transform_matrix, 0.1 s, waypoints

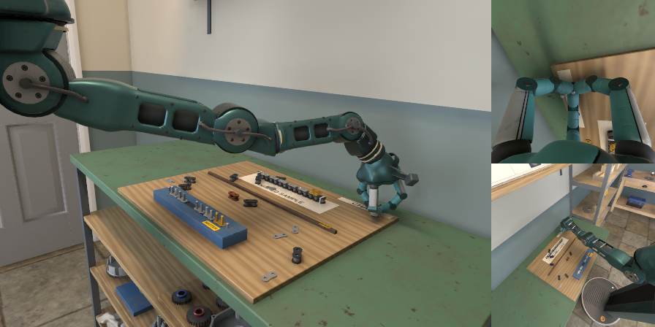R 734 -273 18, 20 -7 -98, -73 66 -19, 2, tips 0 -9 136, 8 5 135, -8 5 136. Base. Camera -4 -648 368, 60 74 -30, 78 -62 3
matrix: -0.655 -0.730 0.195 0.734 -0.752 0.656 -0.072 -0.273 -0.075 -0.194 -0.978 0.018; gripper: 0.002; thumb: 0.000 -0.009 0.136; index: 0.008 0.005 0.135; middle: -0.008 0.005 0.136
base: 0.000 0.000 0.000

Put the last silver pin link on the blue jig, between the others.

matrix: -0.658 -0.729 0.188 0.735 -0.749 0.659 -0.068 -0.273 -0.074 -0.186 -0.980 0.018; gripper: 0.000; thumb: 0.000 -0.007 0.135; index: 0.005 0.003 0.133; middle: -0.005 0.003 0.133
